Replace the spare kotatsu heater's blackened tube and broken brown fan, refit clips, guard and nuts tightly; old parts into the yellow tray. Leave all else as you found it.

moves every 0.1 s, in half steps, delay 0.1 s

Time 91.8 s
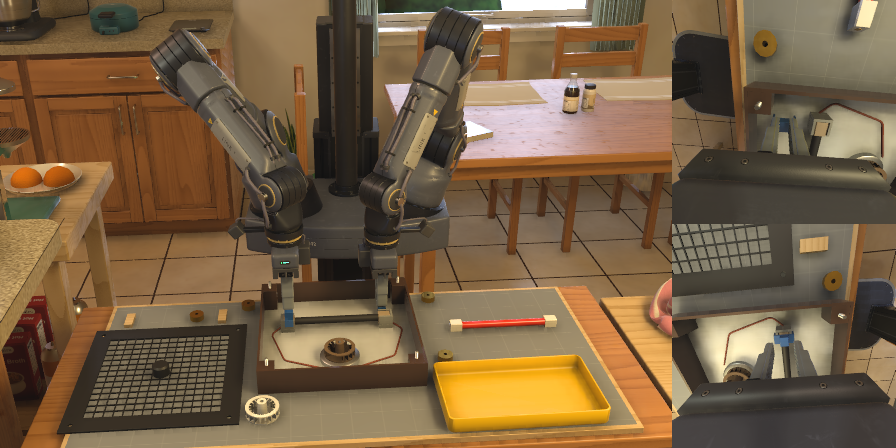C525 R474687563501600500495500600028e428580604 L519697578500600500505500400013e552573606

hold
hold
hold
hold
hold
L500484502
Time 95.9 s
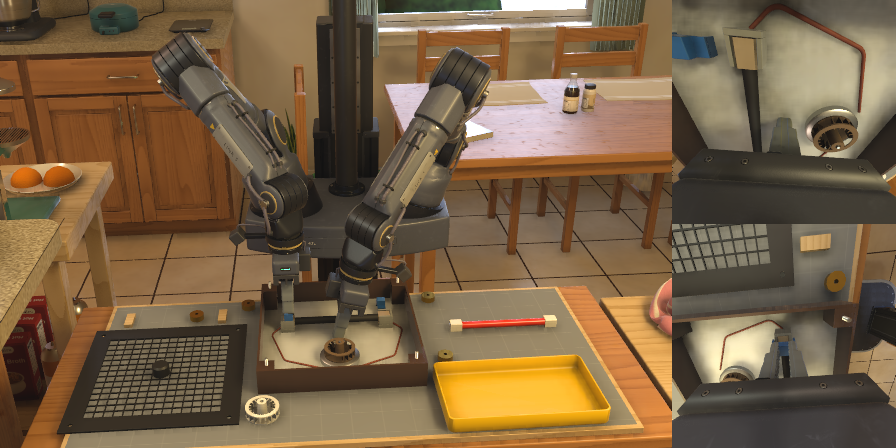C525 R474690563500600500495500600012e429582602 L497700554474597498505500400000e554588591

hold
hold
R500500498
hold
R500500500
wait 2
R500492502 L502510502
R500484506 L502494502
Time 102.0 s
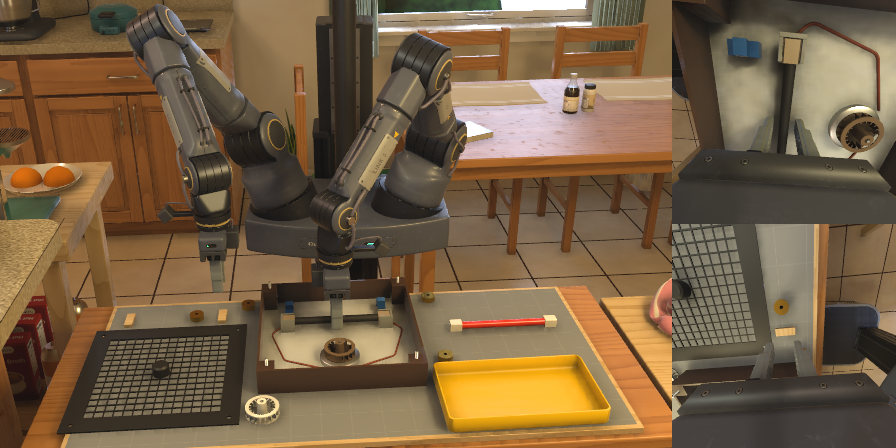C525 R440683574500600500495500600027e413572626 L497699564500600500505500400030e538582598

hold
L502498502498500500496
hold
L502498502500500500496
hold
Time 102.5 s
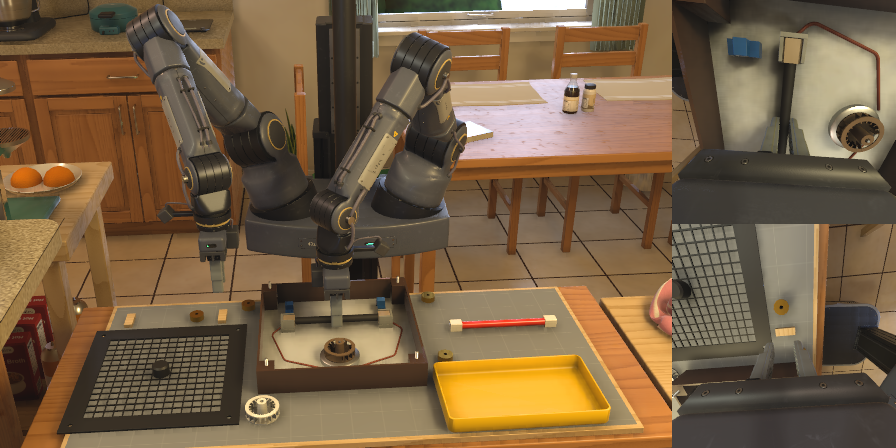C525 R440683574500600500495500600027e413572626 L497699564500600500505500400013e537582598

hold
L500482500
L502464500
L508454497
L518456493
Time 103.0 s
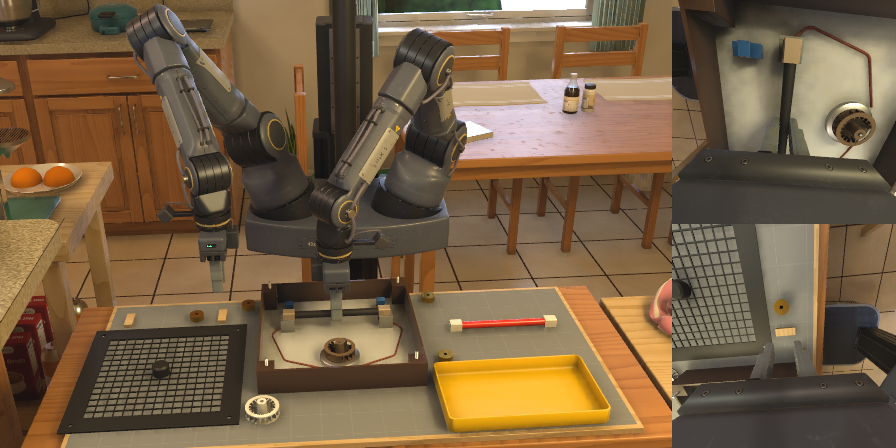C525 R440683574500600500495500600027e413572626 L497694564500600500505500400013e539580599

L545464475
L573472455
L596482440
L610486433
L614490429
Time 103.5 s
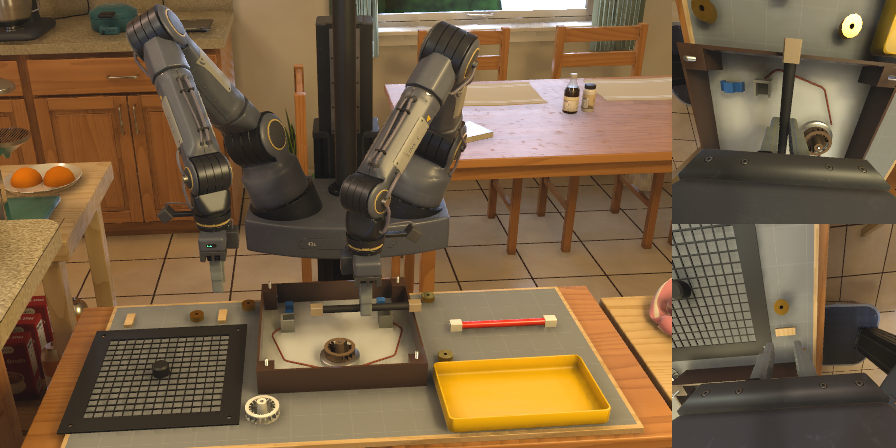C525 R440683574500600500495500600027e413572626 L513687553500600500505500400013e550578600

L614490429500498500500
L614490429
L612490431
L614492431
L612494431
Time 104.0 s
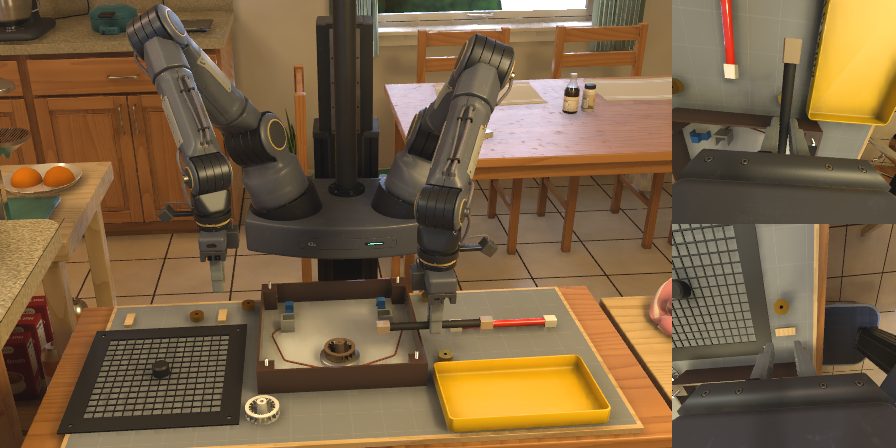C525 R440683574500600500495500600027e413572626 L540685536500600501506501400013e566583596

L606500433498498498500
L602508437
L583522449
L556532466
L529534482
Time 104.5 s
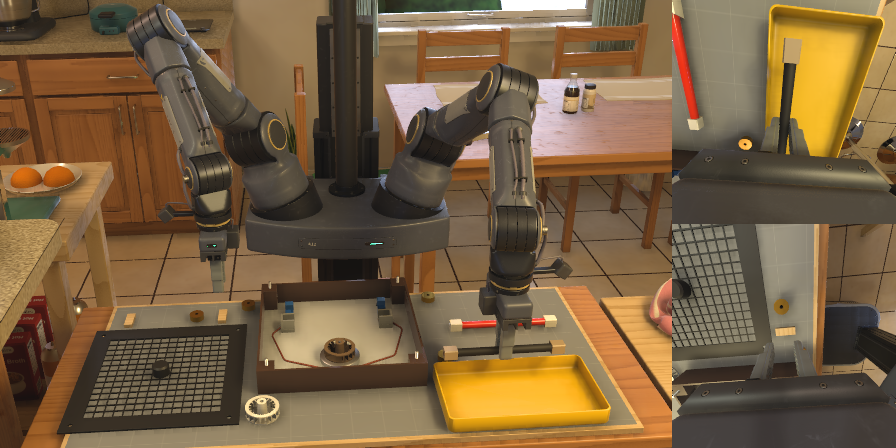C525 R440683574500600500495500600027e413572626 L568688518500600500507500400013e575594590

L512530493
L502516500
L500504502
hold
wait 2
L498502502
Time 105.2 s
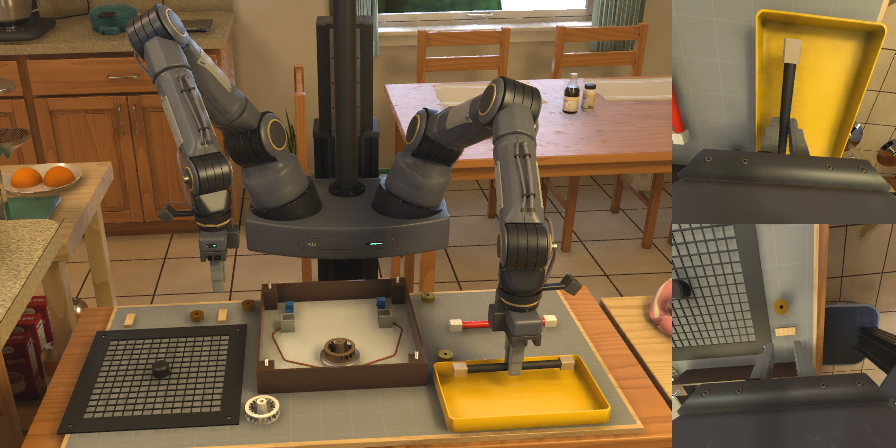C525 R440683574500600500495500600027e413572626 L571693517501600500507500400013e577599587

L498510502
L500526504
L500538504
L500532502
L500520500
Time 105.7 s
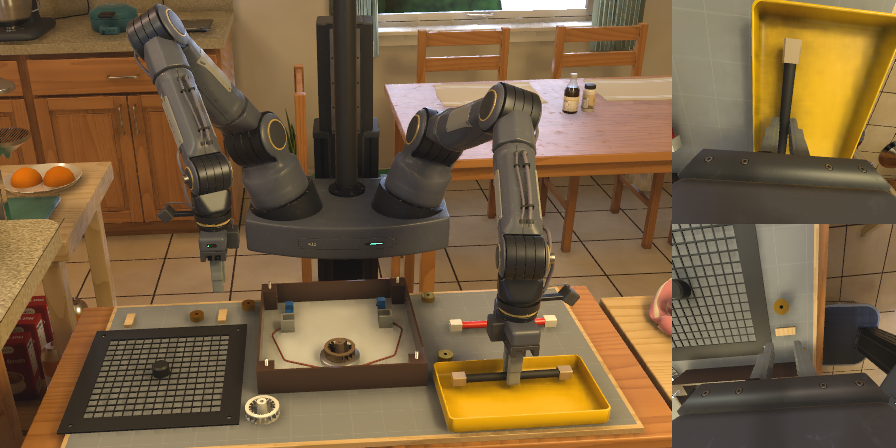C525 R440683574500600500495500600027e413572626 L571699517501600500507500400013e577602586

L500508502
L500502502500500502513
hold
hold
L500502502500500500500
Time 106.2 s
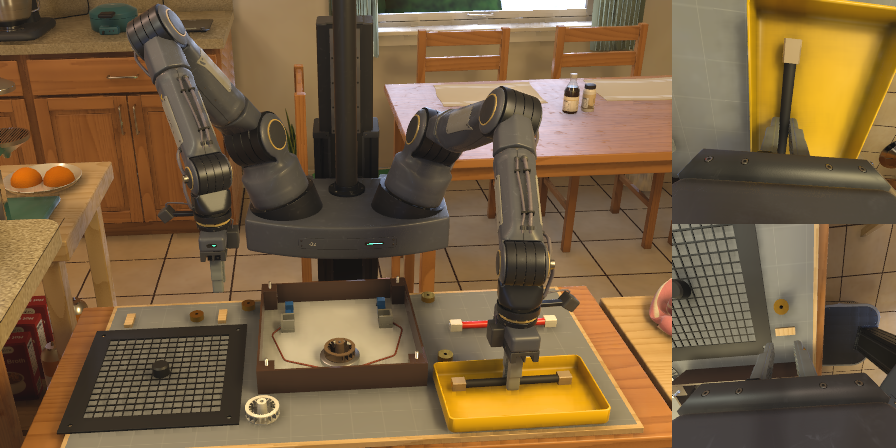C525 R440683574500600500495500600027e413572626 L571701517500600500507500400020e577604585

hold
hold
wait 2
L500482502
L500468502
L498458502
